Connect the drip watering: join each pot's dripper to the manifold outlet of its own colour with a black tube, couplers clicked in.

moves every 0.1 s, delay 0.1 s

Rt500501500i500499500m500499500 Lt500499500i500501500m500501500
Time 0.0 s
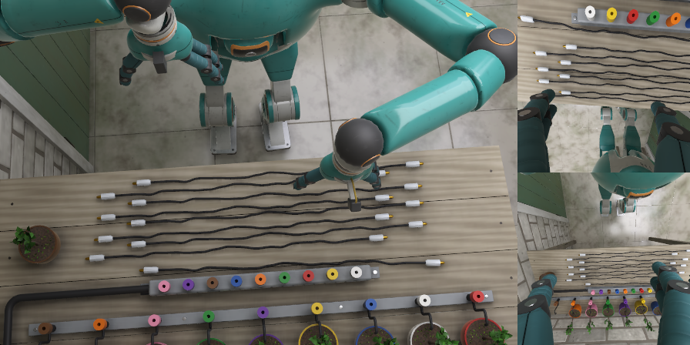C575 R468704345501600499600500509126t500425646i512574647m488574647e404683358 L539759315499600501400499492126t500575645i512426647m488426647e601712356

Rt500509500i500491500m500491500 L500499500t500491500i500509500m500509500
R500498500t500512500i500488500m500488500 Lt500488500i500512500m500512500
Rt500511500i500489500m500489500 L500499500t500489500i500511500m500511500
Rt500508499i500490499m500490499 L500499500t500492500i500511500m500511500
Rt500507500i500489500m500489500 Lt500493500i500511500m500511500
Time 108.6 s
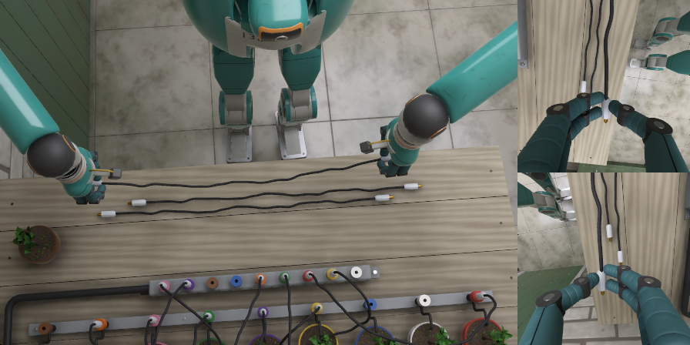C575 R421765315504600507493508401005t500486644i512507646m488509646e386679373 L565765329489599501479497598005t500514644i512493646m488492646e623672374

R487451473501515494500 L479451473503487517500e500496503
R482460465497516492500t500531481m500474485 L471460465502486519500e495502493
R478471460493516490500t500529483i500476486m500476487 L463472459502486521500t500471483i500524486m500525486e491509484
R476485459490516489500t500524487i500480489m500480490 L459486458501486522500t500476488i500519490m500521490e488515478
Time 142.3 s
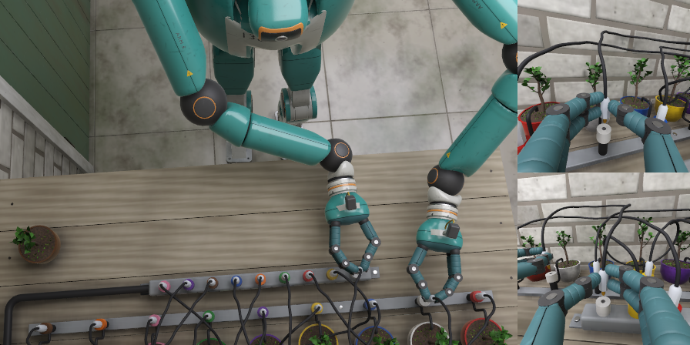C575 R552783277516501401401498484005t500488644i512510646m488511646e475758355 L588780264482501402402499518005t500514644i512492646m488491646e623725366

R501503500499500503500 L499503499500500497500
R502507500499499505500 L499507499500500495500
R502509500 L499510500500501496500
R501509500500500501500 L499510500
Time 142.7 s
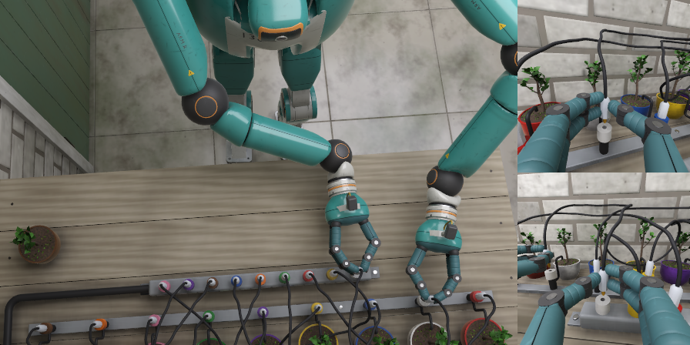C575 R553785277516501401402494484005t500488644i512510646m488511646e476758356 L588782263481501402402504519005t500514644i512492646m488491646e622726365

R500512500 L500512500500500500500
R500513500 L500513500
R500509500 L500509500
Rt500525487i500480490m500479490 Lt500476487i500521489m500521490
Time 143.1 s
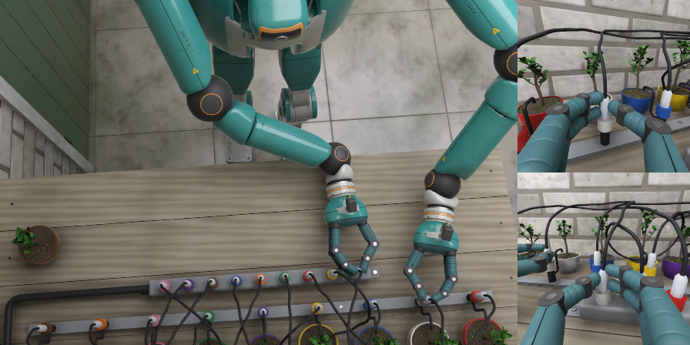C575 R553789277516500401402493484006t500488644i512510646m488511646e479759358 L588786263481500402402504519005t500514644i512492646m488491646e620730365

Rt500528484i500477488m500477488 Lt500473484i500523487m500523488
Rt500530481i500475486m500474486 Lt500470482i500525485m500525486
Rt500532479i500474485m500473485 Lt500469480i500527484m500527485
R500507499 L500507501
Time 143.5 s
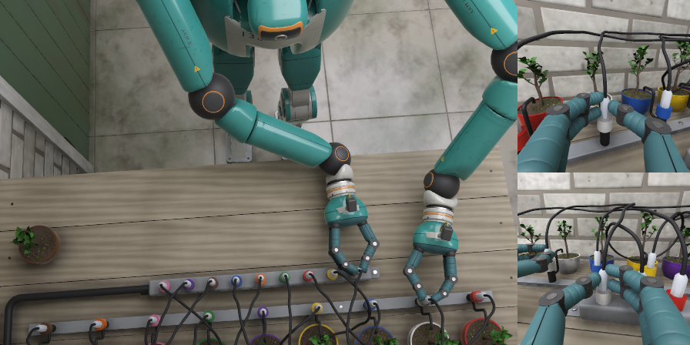C575 R553789278516499401402493484005t500488644i512510646m488511646e479759358 L588786263481500402402504519005t500513644i512492646m488491646e620730365

R500510499503500500500t500531480 L500511501503500499500t500469481
R499514500505500501500 L500515500505500499500
R499516499505500501500 L500518501
R500518499 L500520501
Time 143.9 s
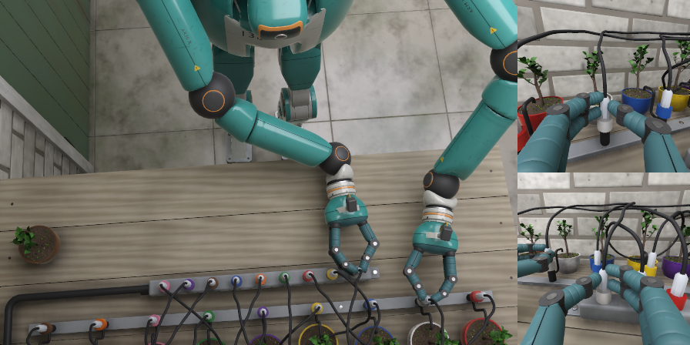C575 R553789278516501401402493484005t500489644i512510646m488511646e480759359 L588786263482501402402505518005t500513644i512492646m488491646e620730365

L500521501505501500500
R499517499 L500519501
R499512499 L499514500504501499500
R499507499502500500500 L499508500502501499500e502497498
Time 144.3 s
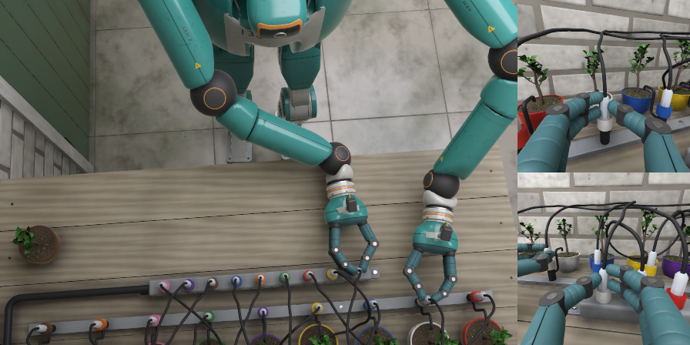C575 R553789278516501401402493484005t500489644i512511646m488511646e480759359 L588787263482501402402504518005t500513644i512492646m488491646e620730364

R499504499501500500500 L500504501e502495499
R500501499500500500500 L500501500501500500500e502496501
R499500499 L499501500
L499500500
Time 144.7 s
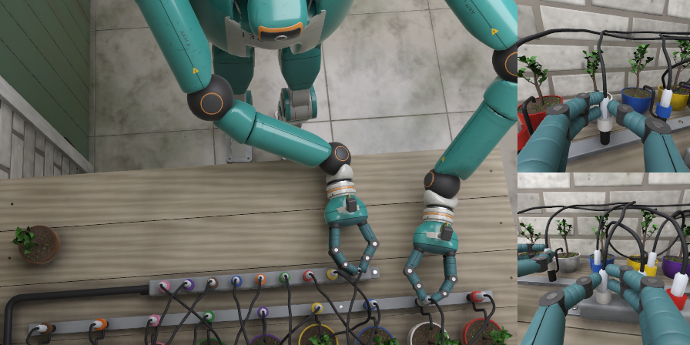C575 R553789278516500401402493484005t500489644i512510646m488511646e478760357 L588786263482501402402504518004t500513644i512492646m488491646e621729364

hold
hold
Rt500528483i500476487m500475487 L500502500t500472484i500524487m500524487
R500502500t500516492i500488494m500487494 Lt500484493i500512494m500512494
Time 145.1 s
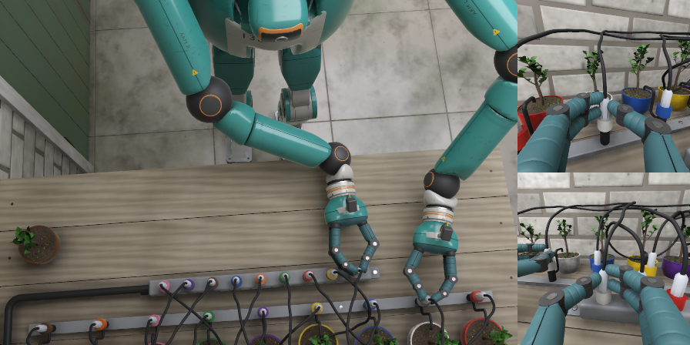C575 R553789277516501401402493484005t500489644i512510646m488511646e478760357 L588786263482501402402504518004t500513644i512492646m488491646e621729364

Rt500500499i500501499m500500499 L500502501t500498500i500497499m500499499
R499502502t500494501i500506500m500505500 L500502503t500504501i500492500m500494500
R498502505t500494502i500506501e498499499 L501502507t500504501i500492500m500493500
R498502510t500495502i500505501m500504500 L503502515t500504501
